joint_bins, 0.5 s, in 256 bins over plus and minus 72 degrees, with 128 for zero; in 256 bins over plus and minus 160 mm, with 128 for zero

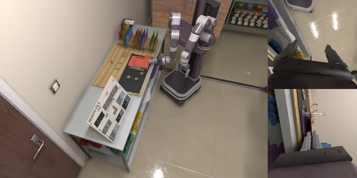R joints -41 56 47 76 81 -86 84, 472 -120 43, 77 -63 -7, 11 2 99, 9. L joints 7 13 34 102 0 32 -7, 403 230 113, 0 0 -100, 0 100 0, 94. Torso joints 686. Base. Camera 1416 864 1482, -34 -47 -81, -75 65 -6

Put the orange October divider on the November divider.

125 103 133 154 125 127 127 26 128 128 129 127 128 128 128 255 129 128 128 128
